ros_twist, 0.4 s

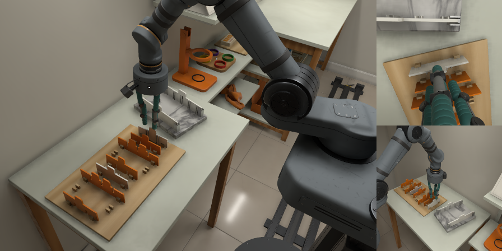R 588 65 902, 0 0 -100, -86 -52 0, 28. Camera 139 644 1535, 36 -66 -66, -85 -53 7

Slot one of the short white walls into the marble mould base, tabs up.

twist: {linear: {x: -0.001, y: 0.002, z: -0.011}, angular: {x: 0.00, y: 0.00, z: 0.00}}
gripper: {position: 0.028}
